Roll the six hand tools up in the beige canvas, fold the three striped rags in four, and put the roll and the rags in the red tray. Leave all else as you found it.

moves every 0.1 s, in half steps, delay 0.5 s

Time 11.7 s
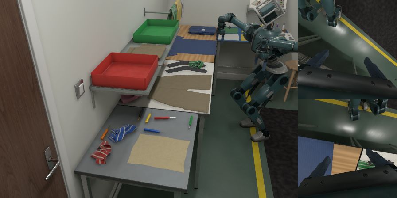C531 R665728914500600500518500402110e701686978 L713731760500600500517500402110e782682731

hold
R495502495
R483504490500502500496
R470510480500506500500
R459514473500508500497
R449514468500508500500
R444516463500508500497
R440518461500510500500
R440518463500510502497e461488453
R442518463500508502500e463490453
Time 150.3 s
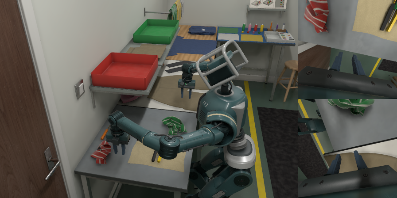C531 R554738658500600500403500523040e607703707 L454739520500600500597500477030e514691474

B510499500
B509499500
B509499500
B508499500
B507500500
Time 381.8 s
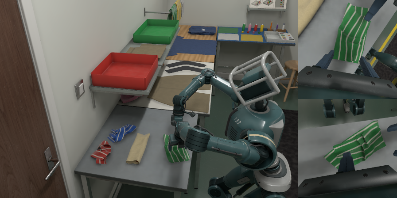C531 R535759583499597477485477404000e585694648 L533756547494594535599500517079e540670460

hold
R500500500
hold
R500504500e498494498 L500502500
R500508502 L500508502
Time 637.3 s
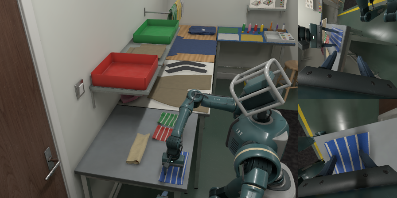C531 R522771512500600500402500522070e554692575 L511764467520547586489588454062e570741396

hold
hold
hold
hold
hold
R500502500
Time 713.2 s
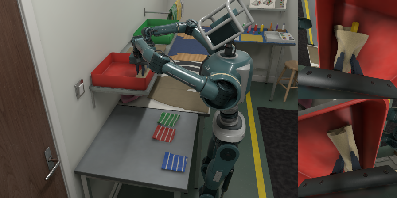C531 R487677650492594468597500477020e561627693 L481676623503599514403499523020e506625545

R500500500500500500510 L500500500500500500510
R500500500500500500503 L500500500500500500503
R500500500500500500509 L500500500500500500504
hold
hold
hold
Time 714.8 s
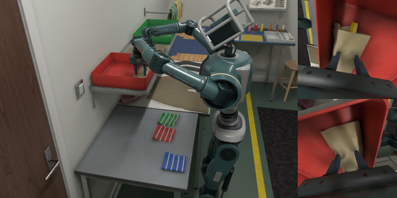C531 R487677650492594468597500477043e561627693 L481677623503599514403499523043e506626545

R502482502498500500500 L500482498
R502478504498500500503 L500478498498500498503
R501476506 L500474496
R501474506 L498472496
R501472506 L498472496
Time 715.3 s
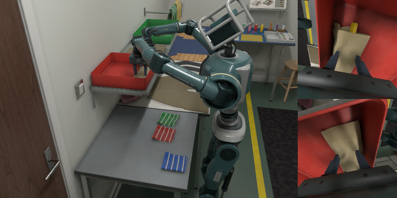C531 R487676650492594468597500477049e561627693 L481676623503599514403499523050e506625545

R501472506 L498474496
R501474506 L498476496500502500500
R500478504500500500503 L498476498
R500484502 L500482498
R500488502 L500488498
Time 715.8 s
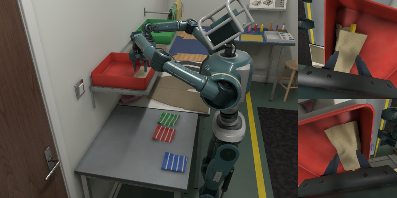C531 R487669651492594467597500477052e562625693 L481669622504599513403500523053e507623546

R500492502 L500494500
hold
hold
hold
hold
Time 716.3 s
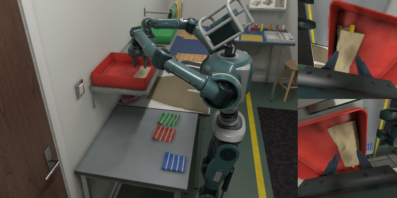C531 R487663652492594467597500477055e562623692 L481663621504599513403500524053e509621546

hold
R516496500e514490504 L498500496
R532488500504500498497 L499500494500500500497
R546480499508500499500 L499498492
R561476499508500497496 L497498490498500502500
R573476498510500497500 L497500490
R579480497512500497497 L497500490498500500495
R581496497512500497500 L497498488498500500500
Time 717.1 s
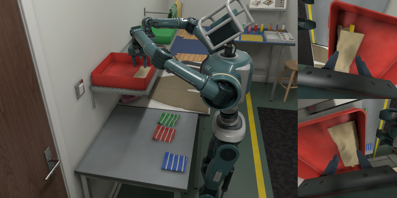C531 R489663652492594467597500477055e564622692 L480663621504599513403500524053e509620546

R583516500513500495497 L497498488498500500497
R581530499515500496500 L497500490
R579538499515500496500 L497500490498498502497
R566548500513496495500 L497498488
R554562500510492497500e527520513 L495498487498500500497
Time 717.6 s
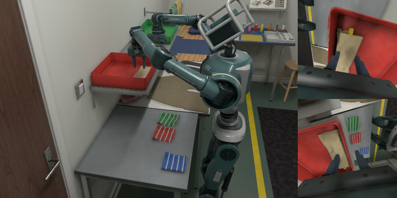C531 R506657652494597476597500477047e575619697 L480663618503599512403500524045e508620544

R532576502508488497500 L495500489
R518582502506486499500 L497502490498500500497
R512586503504486498500 L497500488498500502500
R510586503504486498500 L497498488498500502497
R510584501506484499500 L497498490498500500500
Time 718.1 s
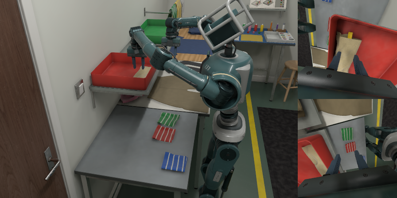C531 R527665651497599489597501478044e588623702 L479662615502599510403500523039e508619542

R510584501506484501500e488514501 L497500490498500500497
R510584501506484501500e488516503 L495502487498500500500
R510580501506484501500e483528504 L497500488498500500497
R506572503502478500500e484534502 L497500490498500500500
R502562502500470500500e489538505 L497500490498500502497
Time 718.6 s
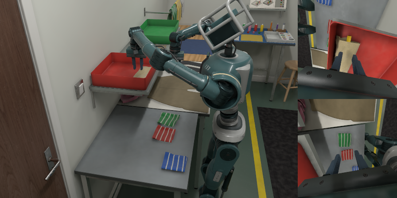C531 R533688652499600495599500490044e589631705 L478662612502600509403500523030e508618539

R500556502500468500500 L497500488498500502500
R498552502500468500500 L497500488498500500497
R498552502500466500500 L497502488498500500500
R498552502500466502500 L497502490498500500497
R498552504500468502500 L497500490496500502500
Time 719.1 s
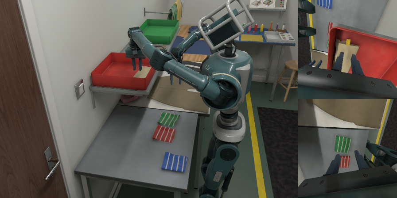C531 R535710652500600500600500507044e585638706 L477662609502600507403500523024e507618538

R500552502500468500500e490532501 L497500488496500502497
R500552502500468500500 L497500488
R498552502500468502500 L495502487498500500500
R494550501500468502500 L497502488496500502500
R492550503500468500500e486528496 L497502490496500502496e500498498
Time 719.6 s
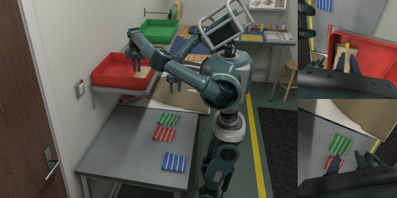C531 R535726653500600500592500538044e581644706 L477663606501600505403500523015e507618535

R489550505500466500500 L497502490496500502500e504492496
R487548505500468500500 L497502488
R488546503500468500500 L497500488498500500500
R488546503500468502500 L497502488496500500494
R487544505500470502500e487526492 L497504490
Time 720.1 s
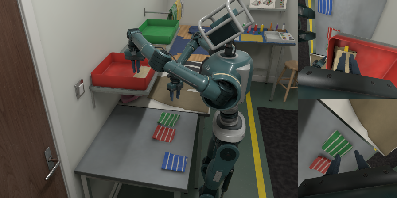C531 R534740654500600500576500565044e577651706 L476663602500600502403500523012e507617534

R489540505500474500500e487522492 L497502492498500502500
R492530501500480500500e487516492 L499502494498500502500
R494520501500486502500e495514495 L499502494498500500500
R498510502500492502500e502508500
Re504506500
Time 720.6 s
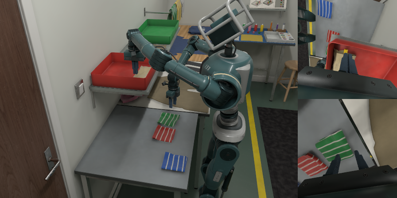C531 R531754655500600500552500585044e571658703 L475663599500600498403500523000e507616532

hold
hold
L500504500
L502510500
L502516498
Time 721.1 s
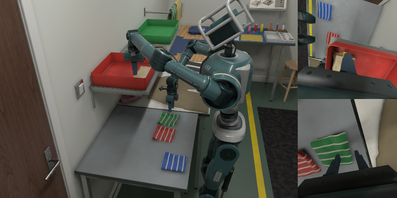C531 R529761656500600500537500593044e569662702 L474664597499600497403500523000e507616532

L500518498
L500520498
L500522498
L500524498
L502524498
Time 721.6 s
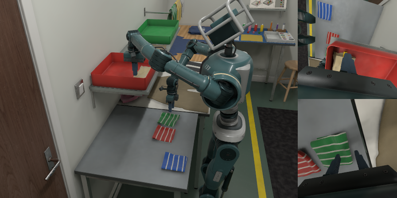C531 R529761656499600500537500593044e569663702 L475665597499600497403500523000e507616531

L500522498
L500522500
L500516500500500502500
L500510500
hold
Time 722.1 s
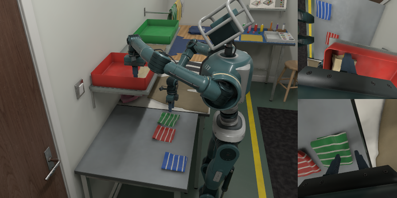C531 R529761656499600500537500593044e569663702 L475671597499600497403500523000e506619530

hold
hold
hold
L500502500
L500506500
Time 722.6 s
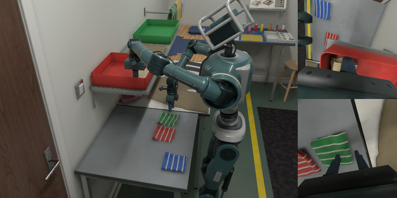C531 R529761656499600500537500593044e569663702 L475676597498600497403499523000e505620529

L500508500
L500510500
L500510500
L500510500
L500510500500500498500
L500510500
L500510500
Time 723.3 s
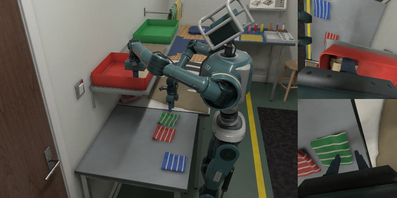C531 R529761656499600500537500593044e569663702 L475677597499600497403499523000e504621529

L500510500
L498510500
L500508502
L501506506502500498500
L503504508504500498500
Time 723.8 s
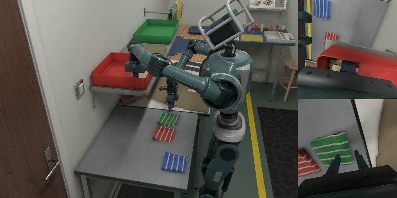C531 R529761656499600500537500593044e569663702 L475680597500600497403500523000e504622529

L503502510506500499500
L503502510508500499500
L503500512510500497500
L502498514512500497500
L502498514514500498500
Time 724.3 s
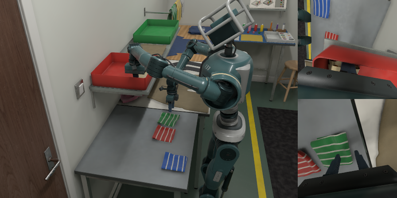C531 R529761656499600500537500593044e569663702 L475682598500600498403501523000e503623529

L505500513515500496500
L505500513515500496500
L502500514514500498500
L503498512512500497500
L503498508510500497500
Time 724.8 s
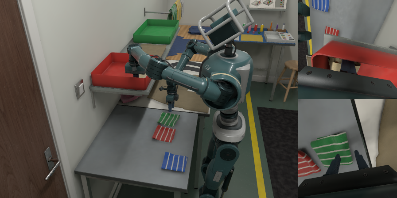C531 R529761656499600500537500593044e569663702 L476682601502600507403500523000e503624528

L501500508508500497500
L502500504506500499500
L500500502
hold
hold
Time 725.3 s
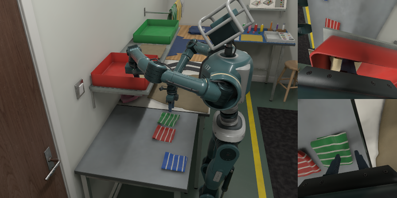C531 R529761656499600500537500593044e569663702 L477682604505598520403500523000e502627524

hold
L499500494494500501500
R500502500 L497498488488500503500
R500504500 L496496483483500504500
R500504500 L494492479481502504500
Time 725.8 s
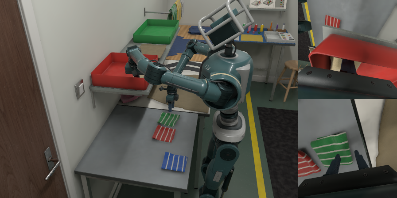C531 R529761656499600500537500593044e569663702 L477682605506597524403500523000e501628522

R500504500 L496480483481502504500
R500504500500500498500 L499468492485500504500
R500504500 L500462498488500503500
R500504498 L500462498490500503510
R500504498 L502462498492500503508
